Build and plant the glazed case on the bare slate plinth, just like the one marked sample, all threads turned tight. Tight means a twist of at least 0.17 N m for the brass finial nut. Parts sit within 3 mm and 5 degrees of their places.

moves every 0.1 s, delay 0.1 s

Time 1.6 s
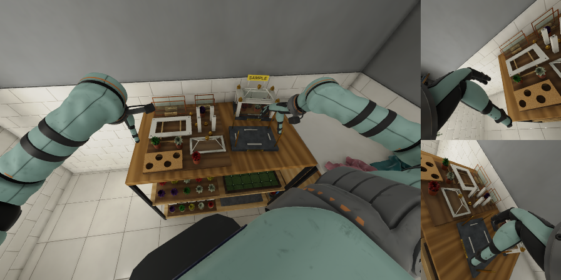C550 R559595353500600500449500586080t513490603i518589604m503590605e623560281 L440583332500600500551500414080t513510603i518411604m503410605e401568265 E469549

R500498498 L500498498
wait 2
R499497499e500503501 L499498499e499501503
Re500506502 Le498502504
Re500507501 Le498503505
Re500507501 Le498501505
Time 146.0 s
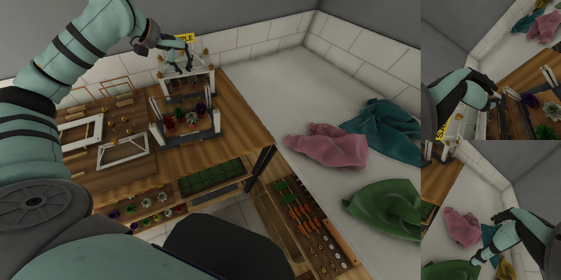C556 R600549287500600500514500599080t513490603i518589604m503590605e623517195 L473563365510599505418511444014t511475604i520448605m505448606e395547309 E520547

L458509511499482502500
L459509512499481502500
L459509512499481502500
L458509511499482501500e489494485
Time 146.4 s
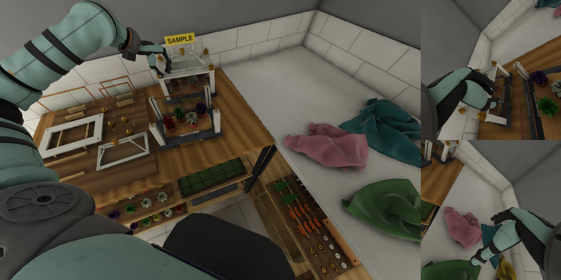C556 R600549287500600500514500599080t513490603i518589604m503590605e623517196 L455568371507600506437509423014t512474604i520448605m505447605e386543300 E520547

L458509511498482501500e491495487
L458509512498482502500
L459509512499481502500
L459509511499481501500
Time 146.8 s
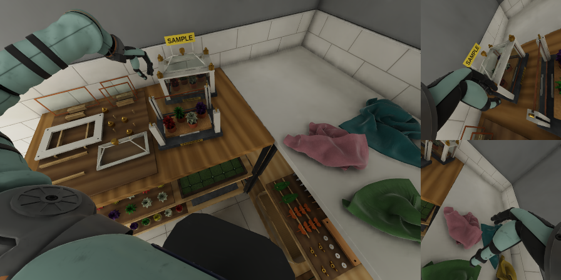C556 R600549288500600500514500599080t513490603i518589604m503590605e623517196 L436573377504600504461506408014t512474604i520448605m505447605e382539294 E520547

L458509511498482501500
L458510512498482501500
L458509512499481501500
L459509512498481501500
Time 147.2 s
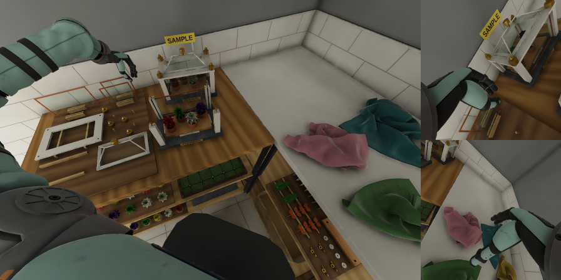C556 R600549288500600500514500599080t513490603i518589604m503590605e623517196 L417578382502600502488503401014t512474604i520448605m505447605e381537292 E520547

L459509512498482501500
L461509511499482501500
L463508510499483502500
L469507508499486501500
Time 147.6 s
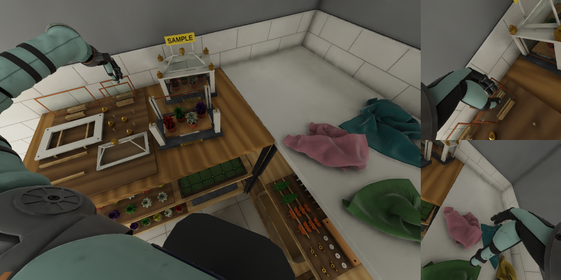C556 R600549288500600500514500599080t513490603i518589604m503590605e623517196 L399582388502600500517500401014t512474604i520448605m505447605e382540293 E520547

L478505506499490501500
L487502504499494501500
hold
hold
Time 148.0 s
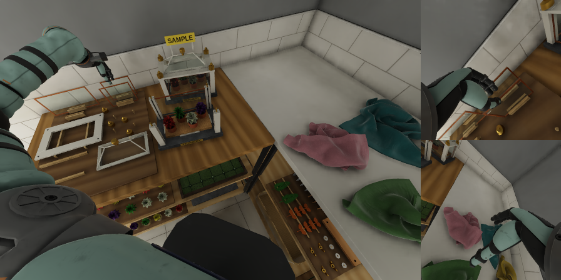C556 R600549287500600500514500599080t513490603i518589604m503590605e623517195 L388585391501600498532498405014t512474604i520448605m505447605e384544296 E520547

L501498498
hold
L500502499501499500500
L500510499502499501500
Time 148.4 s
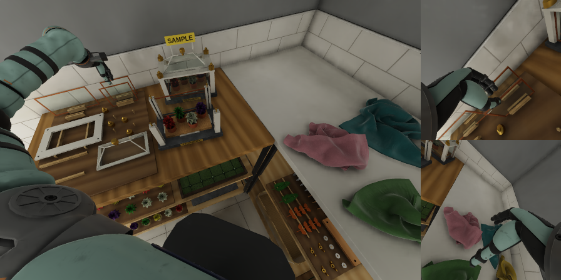C556 R600549287500600500514500599080t513490603i518589604m503590605e623517196 L388586391501600498533498406014t512474604i520448605m505447605e383544296 E520547

L500515499t500496500i500505500m500504500
L500515499
L500511498i500505500m500504500
Lt500497500i500505500m500504500
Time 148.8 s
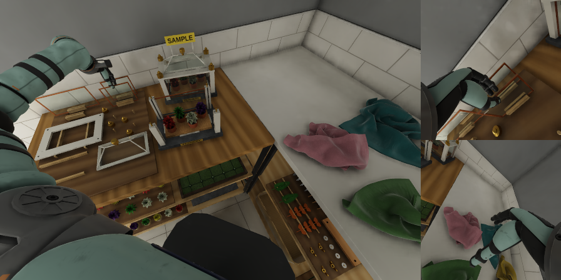C556 R600549287500600500514500599080t513490603i518589604m503590605e623517196 L388592392500600500533500406009t512472604i520451605m505450605e383546296 E520547

L500498499501500500500t500497500i500505500m500504500
Lt500497500i500505500m500504500
L501498499t500497500m500505500
Li499503499m500501499
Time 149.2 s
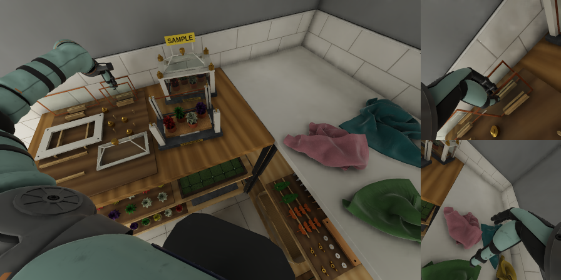C556 R600549287500600500514500599080t513490603i518589604m503590605e623517196 L387593391500600500533500406001t512469604i521455606m505454605e383546296 E520547

Lt502485494i497508496m499505496
Lt504474487i496513494m499510494
Lt505470483i496515492m499512493
Lt504472484i495516492
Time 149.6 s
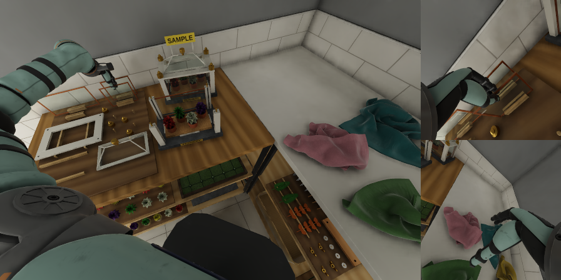C556 R600549288500600500514500599080t513490603i518589604m503590605e623517196 L388593392500600500533500406000t513467604i520457605m505456604e383546296 E520547

L500493498t504473485m499512493
L500483498
L505473497500502500500
L515466494500506500500
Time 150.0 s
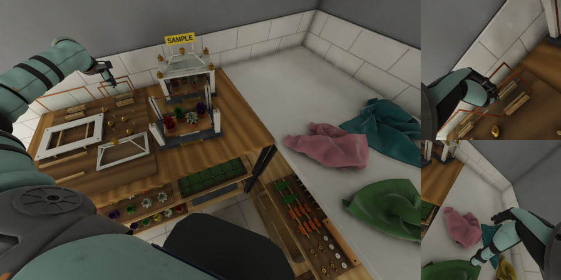C556 R600549287500600500514500599080t513490603i518589604m503590605e623517195 L388590391500600500533500406000t513466603i520457605m505456604e383545295 E520547

L525465491501511500500
L535468488502515500500
L541473486502518500500
L543474485501519499500
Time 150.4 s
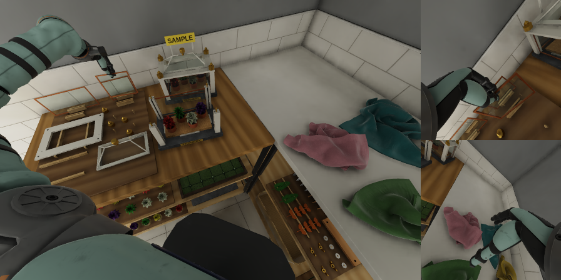C556 R600549287500600500514500599080t513490603i518589604m503590605e623517196 L398576388500600502519502402000t513466603i520457605m505456604e382538293 E520547

L543475485501519499500
L543475486501519499500
L542476486501519499500
L542478486501519499500
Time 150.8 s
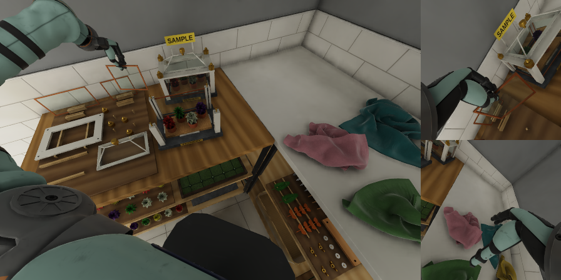C556 R600549288500600500514500599080t513490603i518589604m503590605e623517196 L417566382500600504490504401000t512466603i520457605m505456604e381534292 E520547

L543480486501519499500
L543482486502520499500
L543484486502520498500
L542486485501519498500
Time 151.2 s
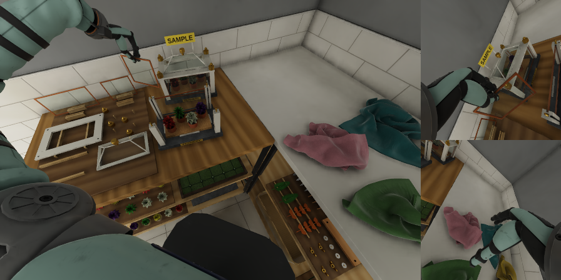C556 R600549288500600500514500599080t513490603i518589604m503590605e623517196 L436558377502600506461507408000t512466603i520457605m505456604e384535295 E520547

L542489485501519499500
L543491486501519498500
L543493487501519498500
L542495486501519498500
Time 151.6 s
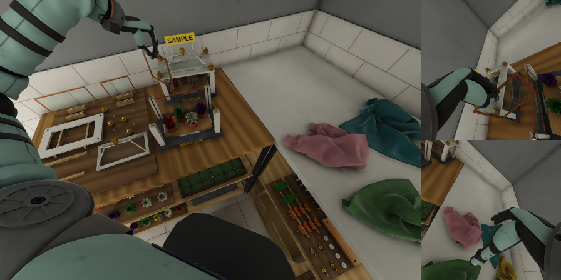C556 R600549287500600500514500599080t513490603i518589604m503590605e623517196 L455553371506600507437509423000t512466603i520457605m505456604e389539302 E520547

L541496486501519498500
L541497486501518498500
L542498486501518498500
L541498486501519498500
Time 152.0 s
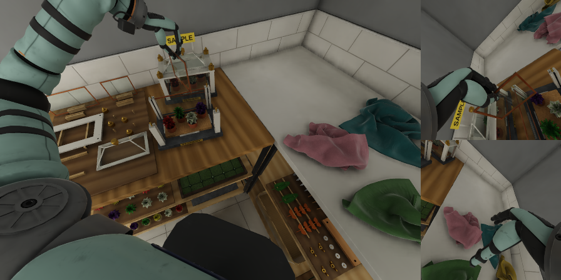C556 R600549287500600500514500599080t513490603i518589604m503590605e623517195 L474552365510599506418512444000t512466603i520457605m505456604e397544311 E520547

L540500486501519498500
L538502488501517499500
L530506490501513499500
L515512494500507499500
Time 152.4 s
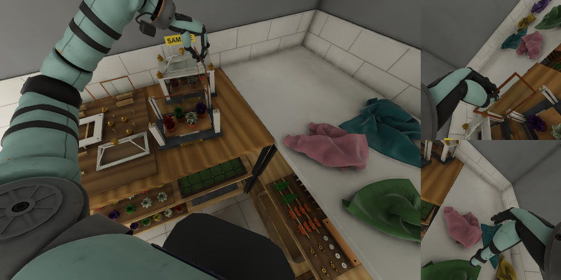C556 R600549287500600500514500599080t513490603i518589604m503590605e623517195 L492553359513599504406513470000t512466603i520457605m505456604e409548319 E520547

L504513497500503499500
L500507498
hold
hold
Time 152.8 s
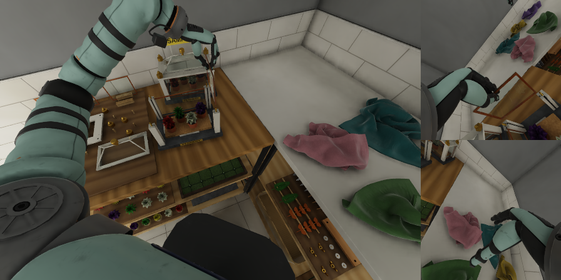C556 R600549287500600500514500599080t513490603i518589604m503590605e623517195 L496558358514599504404515477000t512466603i520457605m505456604e412552320 E520547

hold
L499499500500498501500
L499501501499496502500
L499503500499497502500
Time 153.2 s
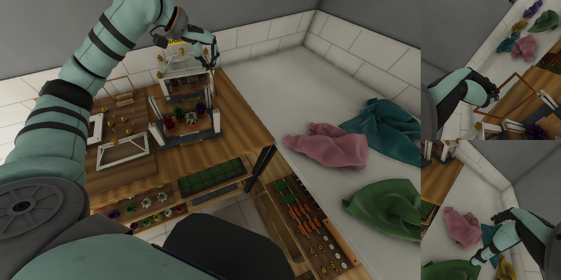C556 R600549287500600500514500599080t513490603i518589604m503590605e623517195 L496558358512599503404513474000t512466603i520457605m505456604e412551320 E520547

L499505500499498502500
L499506499500499501500
L500506499
L499503499
